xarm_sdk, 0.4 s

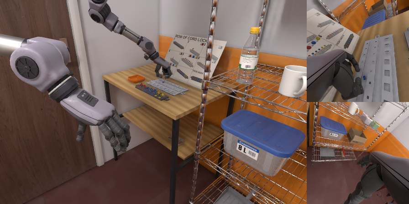R 167 -270 969, 0 0 -100, 100 0 0, 96, tips 15 -12 123, 26 105 124, 5 106 125, -16 106 122, -40 102 103. L 284 533 834, 0 0 -100, -100 10 0, 6, tips 15 -32 108, 22 -61 110, 5 -44 74, -11 -40 66, -27 -38 59. Base. Camera 331 -655 1273, -9 89 -45, 100 9 -1
right.set_servo_cartesian([166.7, -270.5, 969.2, -180.0, 0.0, 90.0])
right.set_gripper_position(850)
right.move_thumb(15.0, -12.1, 123.1)
right.move_index(25.9, 105.4, 124.4)
right.move_middle(5.0, 106.4, 125.3)
right.move_ring(-16.1, 106.2, 121.7)
right.move_little(-39.7, 102.0, 103.2)
left.set_servo_cartesian([283.9, 533.0, 834.1, 180.0, -0.1, -95.5])
left.set_gripper_position(52)
left.move_thumb(15.0, -31.5, 108.1)
left.move_index(22.1, -61.1, 109.8)
left.move_middle(5.0, -43.7, 74.4)
left.move_ring(-11.3, -40.0, 65.6)
left.move_little(-27.1, -37.7, 59.1)
base.move(0.0, 0.0, 0.0)

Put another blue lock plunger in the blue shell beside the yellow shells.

right.set_servo_cartesian([166.7, -270.6, 968.9, -180.0, 0.0, 90.0])
right.move_thumb(15.0, -12.0, 123.1)
left.set_servo_cartesian([284.1, 528.1, 817.7, 179.9, 0.2, -102.3])
left.set_gripper_position(50)
left.move_thumb(15.1, -31.4, 108.1)
left.move_index(22.0, -61.2, 109.7)
left.move_middle(5.0, -43.7, 74.5)
left.move_ring(-11.5, -39.9, 65.5)
left.move_little(-27.3, -37.5, 58.6)
base.move(0.0, 0.3, 0.0)
